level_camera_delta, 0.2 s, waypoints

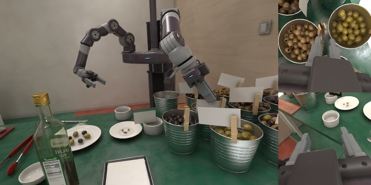R -273 209 945, 73 34 -59, -63 1 -78, 68. L 235 184 501, 55 82 -14, -41 12 -91, 18. Camera 376, -2 29 96, 100 7 0

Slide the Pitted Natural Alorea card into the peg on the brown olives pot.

R500500500500500500500 L500503500
